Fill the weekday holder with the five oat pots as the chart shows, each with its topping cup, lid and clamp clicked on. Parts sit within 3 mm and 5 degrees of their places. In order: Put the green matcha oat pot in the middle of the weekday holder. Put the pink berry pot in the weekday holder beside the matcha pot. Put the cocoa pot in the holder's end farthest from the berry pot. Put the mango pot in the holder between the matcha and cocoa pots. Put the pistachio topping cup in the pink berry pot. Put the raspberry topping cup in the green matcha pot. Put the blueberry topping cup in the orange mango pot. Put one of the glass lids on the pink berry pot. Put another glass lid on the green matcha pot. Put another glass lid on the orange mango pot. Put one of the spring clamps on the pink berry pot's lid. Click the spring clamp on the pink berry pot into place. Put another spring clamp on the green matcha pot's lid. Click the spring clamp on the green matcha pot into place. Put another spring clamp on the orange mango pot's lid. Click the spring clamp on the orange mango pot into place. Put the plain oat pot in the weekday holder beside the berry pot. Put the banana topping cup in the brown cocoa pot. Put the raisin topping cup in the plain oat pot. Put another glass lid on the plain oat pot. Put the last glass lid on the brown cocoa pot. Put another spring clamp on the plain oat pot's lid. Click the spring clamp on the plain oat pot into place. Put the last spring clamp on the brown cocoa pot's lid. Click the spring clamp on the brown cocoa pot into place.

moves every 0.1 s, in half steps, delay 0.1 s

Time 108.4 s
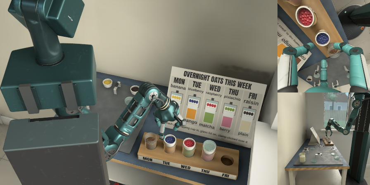C545 R517768466501600500401501483063t500460652i535520652m465520652e459746425

R399512531501492502500
R401512531501492502500
R399512531500494500500
R399512531500494500500
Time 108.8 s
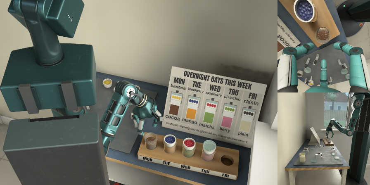C545 R495771473501600500402501478063t500460652i535520652m465520652e450748420

R399512531499492503500
R399512531499492503500
R399512531501494502500
R399510533501494502500
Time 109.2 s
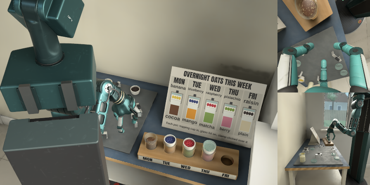C545 R474773479501600500404501473063t500460652i535520652m465520652e446748418

R397510534501494502500
R399512533501494502500
R399512531501494502500
R399512531
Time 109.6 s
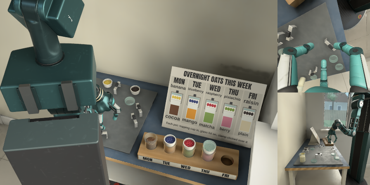C545 R452775486502600500405502469063t500460652i535520652m465520652e443748422

R399512533499496504500
R405510531
R413510529
R435508521501498502500
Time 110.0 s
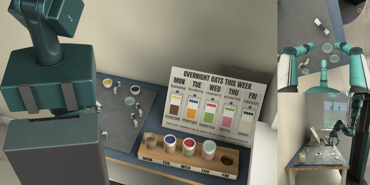C545 R431778493501600500406501467063t500460652i535520652m465520652e437746430

R460506513
R482502504
hold
hold
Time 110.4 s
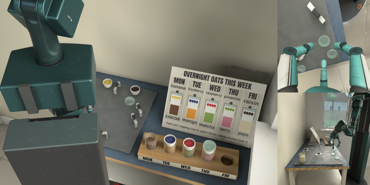C545 R425779494500600501406501466063t500460652i535520652m465520652e435745432

hold
R501508502
R500518500
R502532499
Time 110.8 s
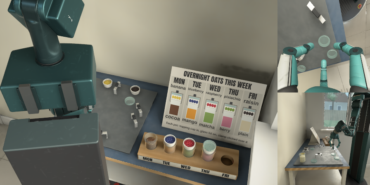C545 R426781494500600500406500466063t500460652i535520652m465520652e435745432

R502544499500500500500
R502552499
R500556500
R500554500500500500500
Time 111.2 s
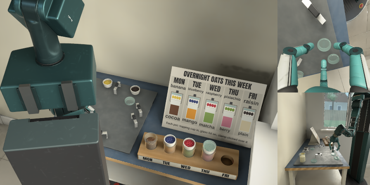C545 R426791494500600500406500466063t500460652i535520652m465520652e436746429

R499548498t500502500i498499500m502499500
R499536498t500504500i496498500m504498500
R500522500500500500500t500504500
R500510500t500504500i496498500m504498500
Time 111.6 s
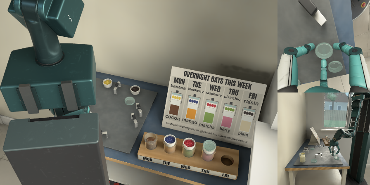C545 R426799494500600500406500466056t500464652i532518652m468518652e436746428

Rt500504500i496498500m504498500
Rt500504500i496498500m504498500
Rt500501499i498499499m502499499
Rt500504499i493496498m506497498
Rt500507497i489494496m510494496
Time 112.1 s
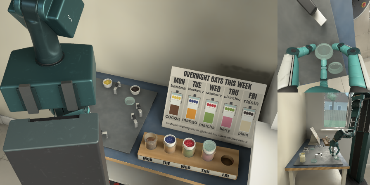C545 R426800494500600500406500466051t500467652i530517652m471517652e436746428

R500498500t500507498
R502486499
R508472498
R525454492
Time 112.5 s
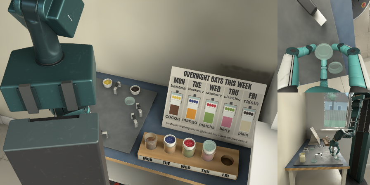C545 R426798494500600500406500466049t500468652i529517652m472516652e437746428

R544440488
R565440481500502500500
R582448473
R591458470500504500500
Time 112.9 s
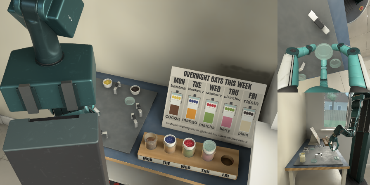C545 R437786491500600500406500467049t500468652i529517652m472516652e441747424

R596466471499506498500
R596474471499506498500
R596478471499506498500
R598480470499506498500
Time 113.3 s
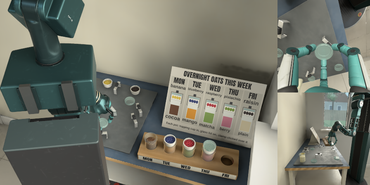C545 R458779484500600500404500471049t500468652i529517652m472516652e444748418

R598482470500506500500
R599486469500508500500
R599488469499508498500
R599488469499508498500
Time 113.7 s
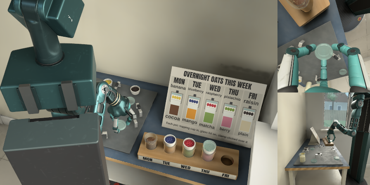C545 R479775477499600500403499476049t500468652i529517652m472516652e446748417

R599488469499510498500
R599488469499510498500
R599488469499508498500
R600488471501508497500
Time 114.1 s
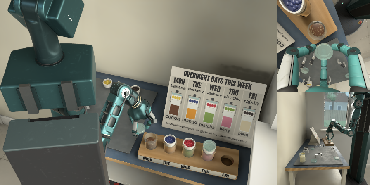C545 R500773470499600500402499482049t500468652i529517652m472516652e452747421

R599490469501508497500
R599490469499506498500
R598490470499506498500
R599492469499506498500
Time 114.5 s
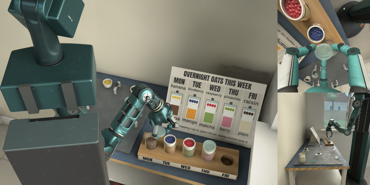C545 R522771464499600500401499487049t500468652i529517652m472516652e462745425

R598496470499504498500
R592502472
R582508473499502498500
R557512481
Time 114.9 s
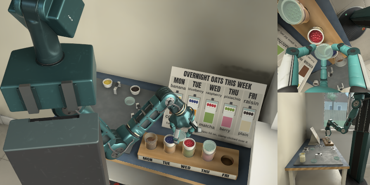C545 R542771457499600500401499490049t500468652i529517652m472516652e474741427

R530514490
R510510497
R502502499
hold
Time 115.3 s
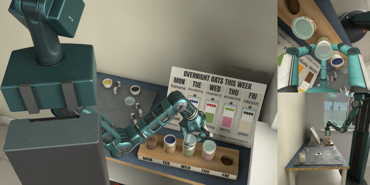C545 R548773455500600499400500490049t500468652i529517652m472516652e476741427

hold
R499502503
R499506503
R498508501
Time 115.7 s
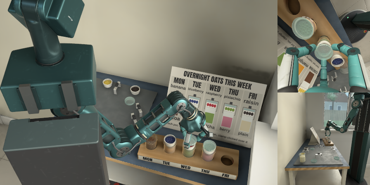C545 R548774456500600500400500490049t500468652i529517652m472516652e476741427

R498508501
R498508501
R500508500
R500510500
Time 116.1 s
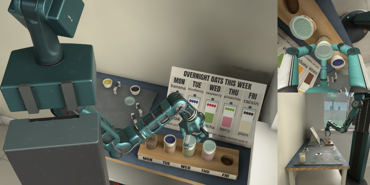C545 R548775456500600499400500490049t500468652i529517652m472516652e475741427

R499510498
hold
R500502500
hold
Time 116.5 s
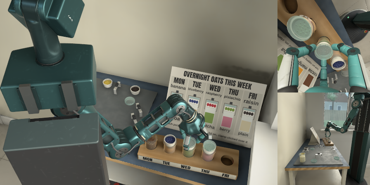C545 R548777455500600499400500490049t500468652i529517652m472516652e475741426

hold
Rt500505499i493495498m506496499
R500498500t500502500i498498500m502499500
Rt500499500i501500500m499500500
R500496500t500499500i501501500
R496486501t500498500i501501500m499501500
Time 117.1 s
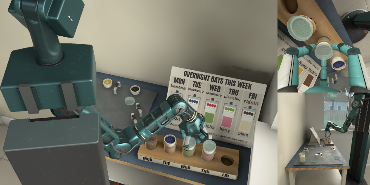C545 R548777455500600499400500490052t500466652i530517652m470517652e475741426

R490472503t500498500i502501500m498501500
R467464509t500497500i502501500m497502500
R442464517
R418480525501498502500t500496500i503502500m497502500
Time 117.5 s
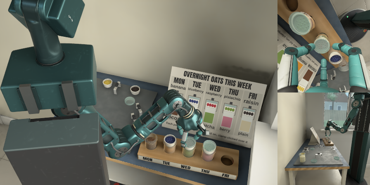C545 R542770457500600500400500490057t500463652i532519652m468518652e472742427

R402496530501496502500
R396506530500494500500m498501500
R396508530500494500500
R396510530501494502500
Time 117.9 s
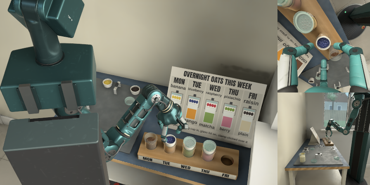C545 R520770464501600500401501487063t500460652i535520652m466520652e459746424

R398510529501492502500
R398508529499492503500
R399508531501490502500
R399508531501490502500
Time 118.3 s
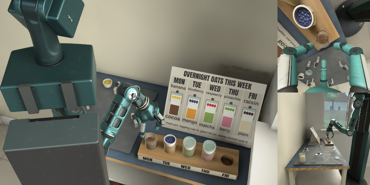C545 R498772470501600500402501480063t500460652i535520652m466520652e449748419

R396508530501490502500
R397508532501490502500
R399508531501490502500
R399508531499490503500
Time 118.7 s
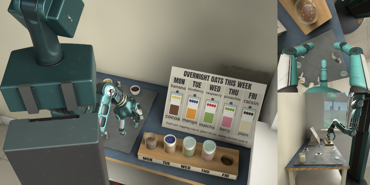C545 R476773477501600500404501473063t500460652i535520652m466520652e445748416

R397510532499490503500
R395510532501490502500
R397508532501490502500
R397508532501490502500
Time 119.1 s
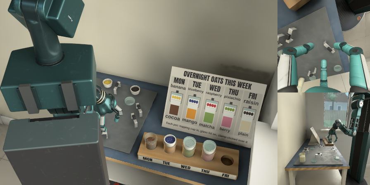C545 R453775483501600500406501466063t500460652i535520652m466520652e443748419

R397508532501490502500
R397508532499492503500
R397508532499494503500
R397508532501494502500
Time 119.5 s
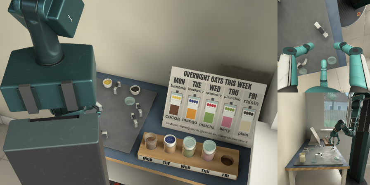C545 R431777490501600500408501460063t500460652i535520652m466520652e438746427

R397508532501494502500
R402506530501496502500
R414506526499496503500
R437506519
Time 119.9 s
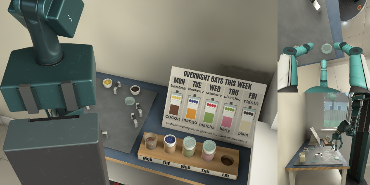C545 R410779496501600500410501457063t500460652i535520652m466520652e428743436

R460504513
R483502506
R496500501
hold
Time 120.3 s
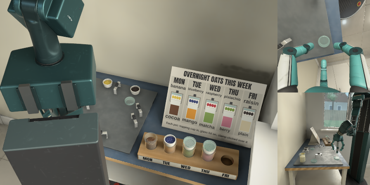C545 R405779498500600500410500457063t500460652i535520652m466520652e425741439

hold
R500506500
R500516500
R500530500
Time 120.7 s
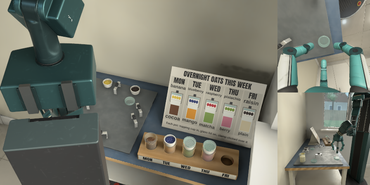C545 R405781498500600500410500457063t500460652i535520652m466520652e425742438

R500542500
R502550499
R501554497
R500552500
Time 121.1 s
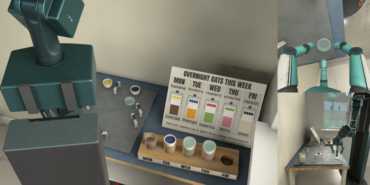C545 R405791498500600500410500457063t500460652i535520652m466520652e427742437

R500548500t500502500i498499500m502499500
R500534500t500504500i496498500m504498500
R500522500t500504500i496498500
Rt500504500i496498500m504498500
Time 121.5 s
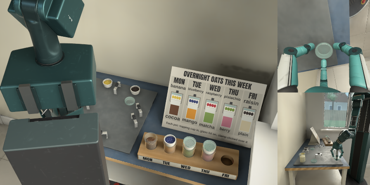C545 R405799498500600500410500457056t500463652i532518652m468518652e427743436

Rt500504500i496498500m504498500
Rt500504500i496498500
R500500500t500499500i499499500m501500500
Rt500502499i495497498m505497499
Rt500506498i490494496m509495497
R502498499t500508498i489493496m511494496
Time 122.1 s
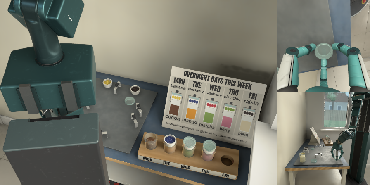C545 R405800498500600500410500457050t500466652i529517652m471517652e427743436

R508488498
R519476494
R544466488
R571460479500502500500
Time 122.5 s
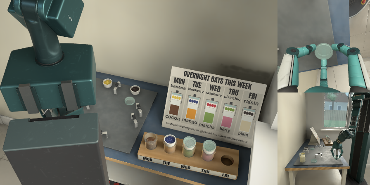C545 R408796497500600500410500457049t500468652i529516652m472516652e430744433

R590460473500504500500
R599464469500506500500
R601468469500506500500
R601472469499508498500
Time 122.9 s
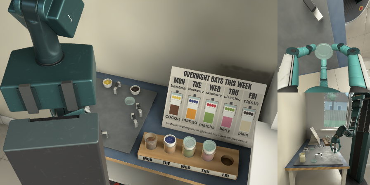C545 R428788491499600500408499460049t500468652i529516652m472516652e439747424

R599474469499510498500
R601474469499510498500
R602476471499510498500
R602476471499512498500
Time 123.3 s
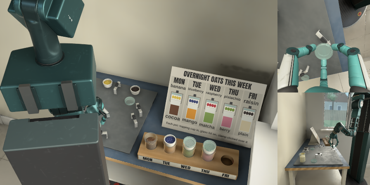C545 R449782484499600500406499466049t500468652i529516652m472516652e444748417

R603476468499512498500
R604478470501512497500
R604478470501512497500
R604478470499512498500
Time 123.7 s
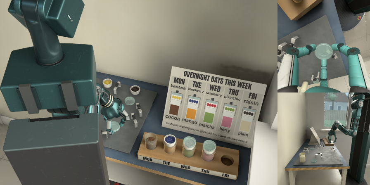C545 R472777477499600501403500475049t500468652i529516652m472516652e445748414

R604478470499512498500
R604478470499512498500
R606480469499510498500
R606482469499508498500
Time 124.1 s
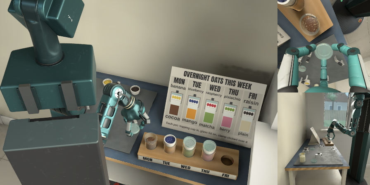C545 R494772470499600501401499483049t500468652i529516652m472516652e449748418

R606484469499508498500
R604488472499508498500
R600496471
R591506474499504498500
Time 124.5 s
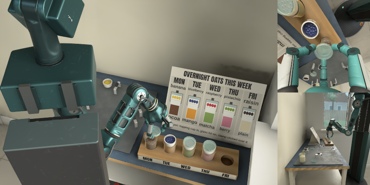C545 R517770464499600500401499489049t500468652i529516652m472516652e459746424

R562514484
R531518492
R511512496
R502504499
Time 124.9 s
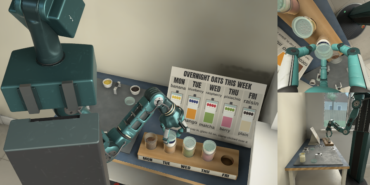C545 R528773460500600500400500490049t500468652i529516652m472516652e463745424

hold
hold
hold
R499504503
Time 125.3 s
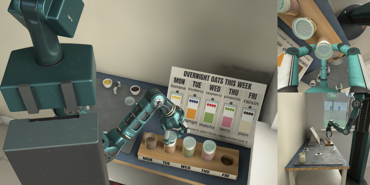C545 R528773460500600500400500490049t500468652i529516652m472516652e463745424

R497506503
R499508503
R498510501
R500510500
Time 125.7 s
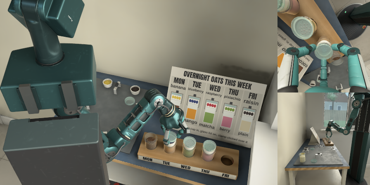C545 R528774461500600500400500490049t500468652i529516652m472516652e462745424

R500508500
R500508500
R500510500
hold
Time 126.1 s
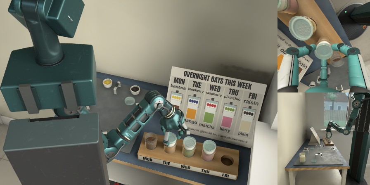C545 R528777461500600500400500490048t500468652i529516652m472516652e461746423

hold
Rt500505499i492496498m508497498
R500498500t500502499i497499499m503499499
Rt500499500i501500500m499500500
R500496500t500499500i501501500
R497486503t500498500i501501500m499501500
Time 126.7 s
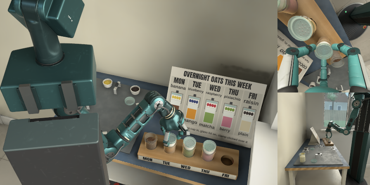C545 R528777461500600500400500490051t500466652i530517652m471517652e461746423

R492474509500498500500t500498500i502501500m498501500
R475468527500490500500t500497500i503502500m497502500
R456470546500482500500t500497500
R443480563500472500500t500497500m498501500
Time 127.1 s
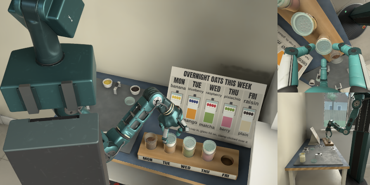C545 R524771464500600500401500485057t500463652i532519652m468518652e461745426

R438494569500466500500t500502500i498499500m502499500
R440508566501464502500t500508500i492496500m507496500
R444512560501464502500t500511500i490494500m510494500
R446514560501464502500t500511500i490494500m510494500
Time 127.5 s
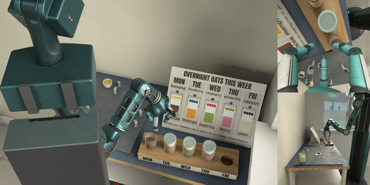C545 R512771479501600500408500461049t500467652i529517652m471517652e458746428

R446516560503464501500t500502500i496498499m504498499
R445518562503464501500t500513495i483490492m517490492
R441518564500464500500t500503500i497498500m503498500
R440518566500468500500t500507498i491495497m508495497
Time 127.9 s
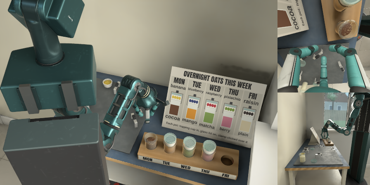C545 R500774492500600500422500438021t500479650i516509649m485509649e455745430

R445518562503474501500t500516493i481489489m519489489
R458514545503482501500t500498501i502501501m498501501
R473510528502490499500t500505499i494496498m506497498
R487504513500496500500t500489506i512507507m487507507
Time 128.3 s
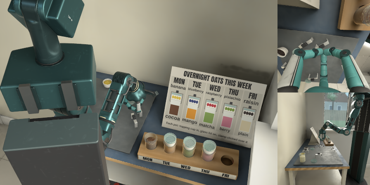C545 R489778503500600500433500425007t500485649i509505647m491505647e454745434

hold
hold
hold
R500506500
